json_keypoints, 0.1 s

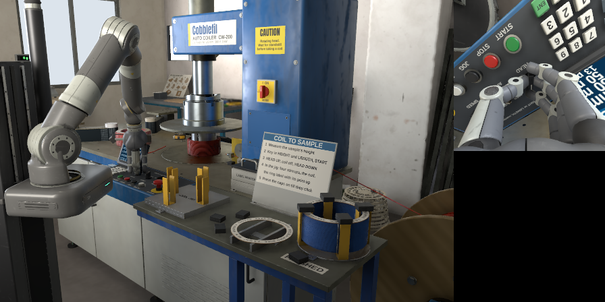R 98 530 29, -4 13 -99, -28 95 13, 4, tips 0 -11 175, 30 3 175, 0 16 178, -30 3 175. Base. Camera 712 -1057 496, -14 96 -23, 99 14 -1
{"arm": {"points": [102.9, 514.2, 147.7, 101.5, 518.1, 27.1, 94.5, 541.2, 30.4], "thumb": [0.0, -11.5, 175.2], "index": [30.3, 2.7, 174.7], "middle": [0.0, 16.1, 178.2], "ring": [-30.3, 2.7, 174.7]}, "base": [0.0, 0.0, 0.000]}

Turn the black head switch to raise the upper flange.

{"arm": {"points": [103.3, 516.8, 148.4, 101.3, 523.5, 28.1, 95.6, 542.5, 31.0], "thumb": [0.0, -10.0, 174.2], "index": [30.3, 3.2, 174.8], "middle": [0.0, 14.7, 177.7], "ring": [-30.3, 3.2, 174.8]}}
